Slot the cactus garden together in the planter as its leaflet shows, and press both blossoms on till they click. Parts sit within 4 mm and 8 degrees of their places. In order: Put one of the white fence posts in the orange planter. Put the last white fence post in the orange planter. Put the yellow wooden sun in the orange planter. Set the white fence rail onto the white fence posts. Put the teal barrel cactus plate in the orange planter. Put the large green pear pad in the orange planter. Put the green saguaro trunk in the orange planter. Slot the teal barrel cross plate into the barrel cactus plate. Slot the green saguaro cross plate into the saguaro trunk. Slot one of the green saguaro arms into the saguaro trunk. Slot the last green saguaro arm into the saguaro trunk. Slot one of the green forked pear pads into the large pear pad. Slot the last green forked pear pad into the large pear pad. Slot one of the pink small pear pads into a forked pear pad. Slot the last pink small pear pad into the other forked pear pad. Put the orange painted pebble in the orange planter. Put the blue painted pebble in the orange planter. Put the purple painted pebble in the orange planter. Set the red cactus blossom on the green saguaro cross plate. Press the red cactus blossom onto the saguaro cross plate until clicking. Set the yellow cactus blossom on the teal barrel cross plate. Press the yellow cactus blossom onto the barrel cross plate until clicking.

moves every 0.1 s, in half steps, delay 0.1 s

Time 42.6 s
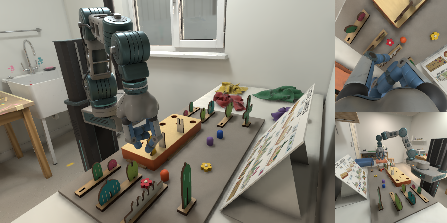C523 R476578369500600502581501442017t500482658i477500596m500518657r516500626e441497431

R496584439
R497590460
R499590478e505534468
R500572492
R500550500
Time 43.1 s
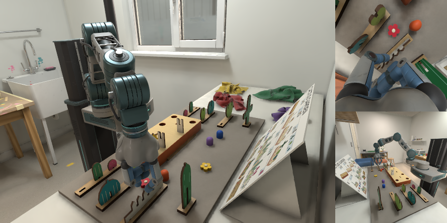C523 R475600357500600502581501442017t500482658i477500596m500518657r516500626e446508417

R500526502
hold
hold
hold
Rt500509500m500494500
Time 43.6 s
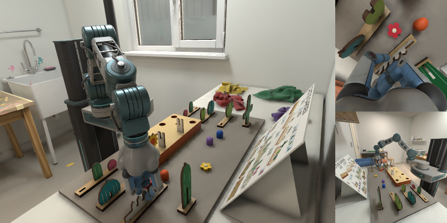C523 R475605357500600501581501442017t500482658i477500596m500518657r516500626e446510416

hold
hold
Rm500495500
Rt500501499m500494500
Rt500502498
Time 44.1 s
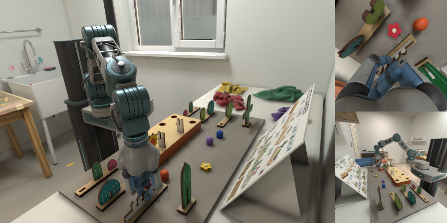C523 R475605357500600501581501442003t500490658i477500596m500512658r516500626e446510416

Rm500494499
Rt500504497m500492497
Rt500505497m500492496
Rt500507497m500493496
hold
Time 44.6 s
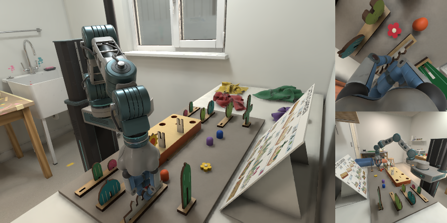C523 R475605357500600501581501442002t500489657i477500596m500510659r516500626e446510416

hold
R500484500
R502466502
R510444510
R521432522
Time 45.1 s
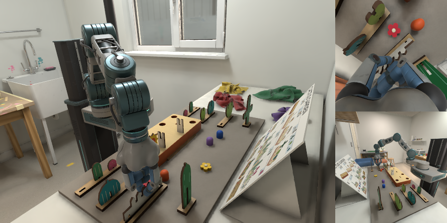C523 R476600357500600501581500442001t500490657i477500596m500511659r516500626e446509417

R538430541
R552438556500500502500
R558448567503500503500
R558456575
R553464580502500502500
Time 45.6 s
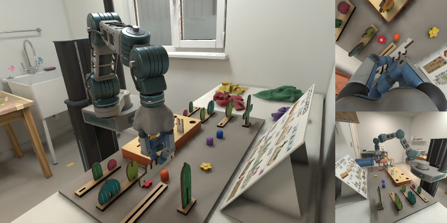C523 R487584370499600501581502442001t500491657i477500596m500511659r516500626e449501427

R547468588502500502500
R539474592e497480548
R530476596502500502500e490482547
R518480598503500503500e484480549
R513484602
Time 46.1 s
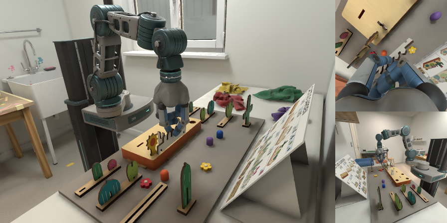C523 R498576394497600502581503442001t500491657i477500596m500511659r516500626e449495440

R503490604504500501500
R495494602504500501500
R488500591
R487506577502500502500
R491512551
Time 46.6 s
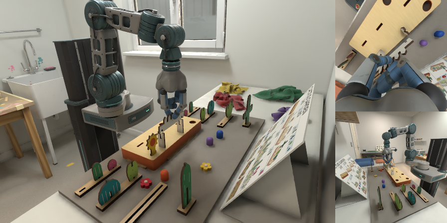C523 R497575420496600503581505442001t500491657i477500596m500511659r516500626e441490453

R496516526
R499514506
hold
hold
R500498500
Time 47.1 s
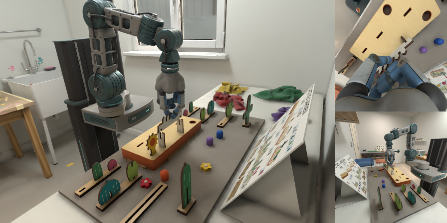C523 R497577425496600504581506442001t500491657i477500596m500511659r516500626e439489455

R498498500500500498500
R497498503493500489500
R493500506487500480500
R493498506488500484500
hold
hold
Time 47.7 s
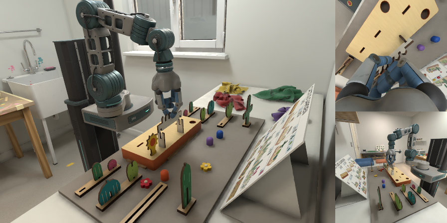C523 R496577426505600497581494442001t500491657i477500596m500511659r516500626e431489459

hold
hold
R502502500
R502506500
R502510500
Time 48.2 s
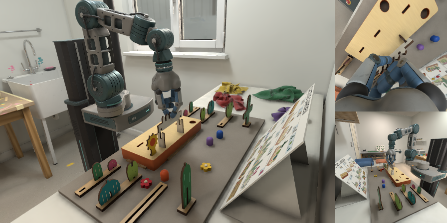C523 R496577426505600497581494442001t500491657i477500596m500511659r516500626e431489459

R500512500
R500516500
R500520500
R500522500
R500522500
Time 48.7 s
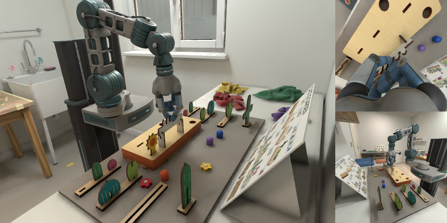C523 R496581426505600497581494442001t500491657i477500596m500511659r516500626e433489458

R500520500
R498520500
R500520500
R500516500
R500510500
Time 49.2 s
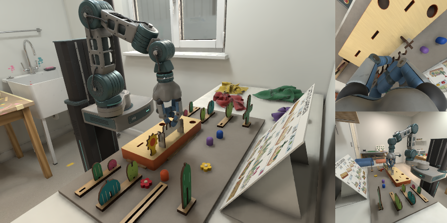C523 R496587426505600497581494442001t500491657i477500596m500511659r516500626e435489457

hold
hold
hold
Rt500492499m500506500
hold
Rt500492499
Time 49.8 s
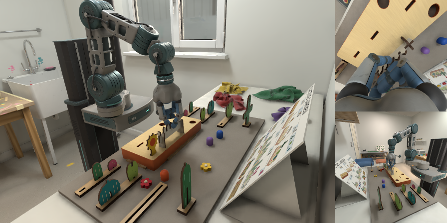C523 R496588426505600497581494442006t500488657i477500596m500513659r516500626e435489457

Rt500493500m500505500
Rt500498501m500502499
hold
Rt500502501
hold
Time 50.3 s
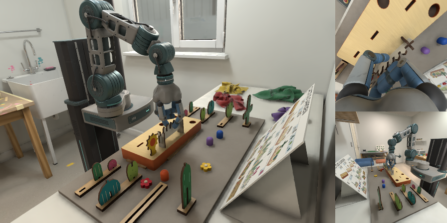C523 R496588426505600497581494442017t500481657i477500596m500518658r516500626e436489457

hold
hold
R500478500
R500460502
R506458509
R515470519500500502500
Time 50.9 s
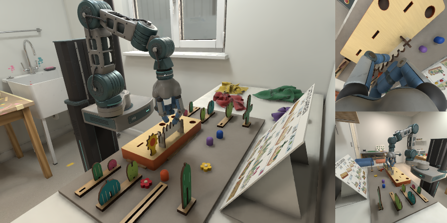C523 R496583426506600497581494442016t500482657i477500596m500518658r516500626e434489458

R530482542
R546488565
R558494583500498502500
R564498590
R564502592502500502500
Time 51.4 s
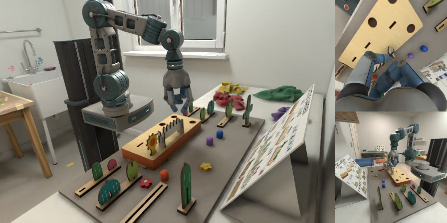C523 R507579442504600497581495442016t500482657i477500596m500518658r516500626e437489460

R562502591
R562504591502500502500
R562506591
R562510591502500502500
R562510591502500502500e572508520
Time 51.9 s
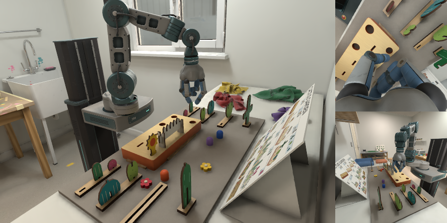C523 R524580466503600498581497442016t500482657i477500596m500518658r516500626e453489464

R563512588
R561514589
R564516590502500502500
R561520589
R560528585
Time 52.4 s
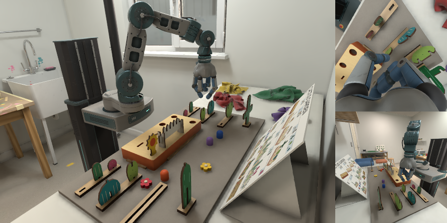C523 R540584490500600499581500442016t500482657i477500596m500518658r516500626e473492472

R556534582502500500500
R541540560
R525544537
R511544514
R503542503
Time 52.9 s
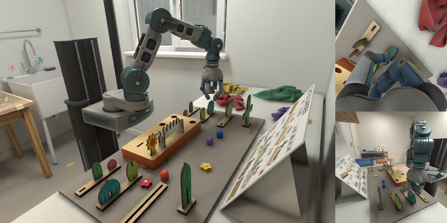C523 R551594506499600500581501442016t500482657i477500596m500518658r516500626e489497483

R500526500
hold
hold
Rt500508500m500494500
hold
hold
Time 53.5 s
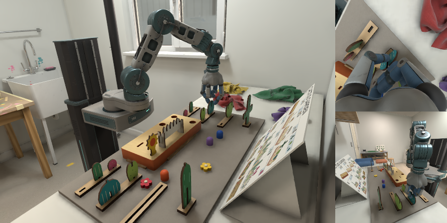C523 R551598506500600500581500442014t500483658i477500596m500517658r516500626e492499484

Rm500495500
Rt500502500m500496499
Rm500493498
Rt500504499m500492498
Rt500505498m500492497
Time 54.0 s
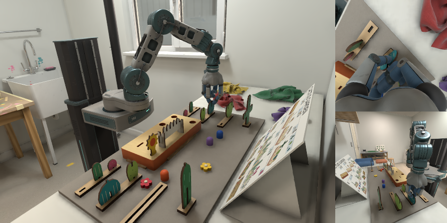C523 R551598506500600500581500442003t500489658i477500596m500511658r516500626e492499484

Rt500506497m500491496
Rt500507496m500491495
Rt500507495m500493496
hold
R500498500
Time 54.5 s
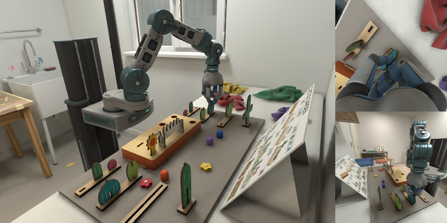C523 R551598506500600500581500442001t500490657i477500596m500511659r516500626e492499484

R498484500
R496466499
R481452490
R462448478
R436452463
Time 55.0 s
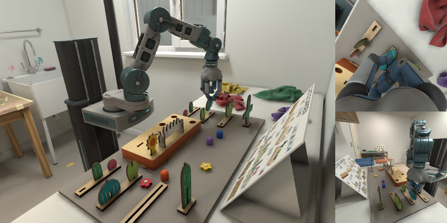C523 R549591505500600500581500442001t500491657i477500596m500511659r516500626e488497483

R416460454
R408468447
R407474443
R408480439
R408484437
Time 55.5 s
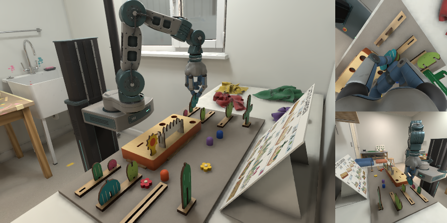C523 R527581492501600501581500442001t500491657i477500596m500511659r516500626e465490472

R411486432
R412488430
R415492425
R419494424
R422496419
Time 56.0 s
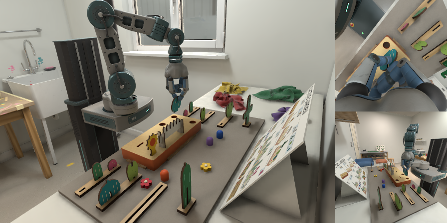C523 R503578473501600501581500442001t500491657i477500596m500511659r516500626e438489462

R426496417
R429498414e429504502
R433500413e441500509
R436502410
R442504407
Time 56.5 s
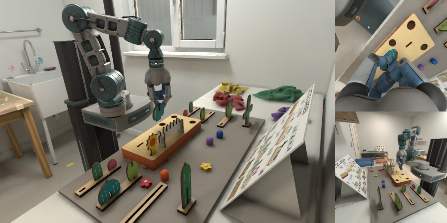C523 R484578451501600501581500442001t500491657i477500596m500511659r516500626e417491462

R443510404
R445512404
R453518410
R461524421498500498500
R476530448
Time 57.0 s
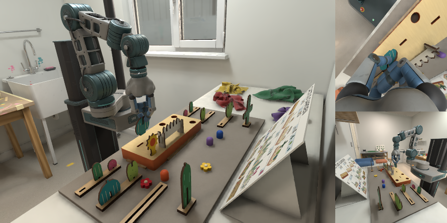C523 R470581427500600501581500442001t500491657i477500596m500511659r516500626e415490465

R488528474
R498518492
hold
hold
hold
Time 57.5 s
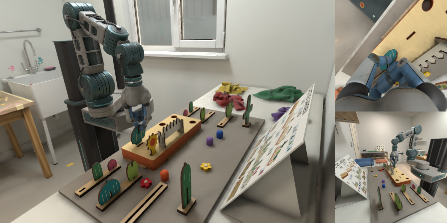C523 R467586421501600500581499442001t500491657i477500596m500511659r516500626e417489463

hold
R499502504490500490500
R495502507481500480500e439506530
R493500506486500483500
hold
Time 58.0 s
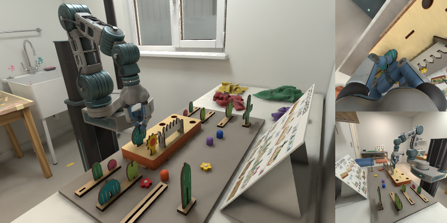C523 R467586422509599492581488442001t500491657i477500596m500511659r516500626e411490466

R504500499
hold
hold
hold
R500502498
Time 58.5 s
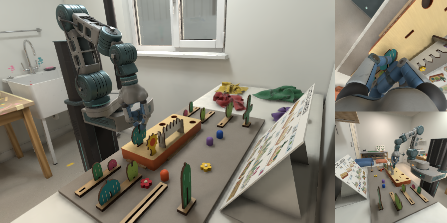C523 R467586422511599491581486442001t500491657i477500596m500511659r516500626e409490467

R498504498
R498506500
R500508500e498496490
R500510500
R498512500500500498500
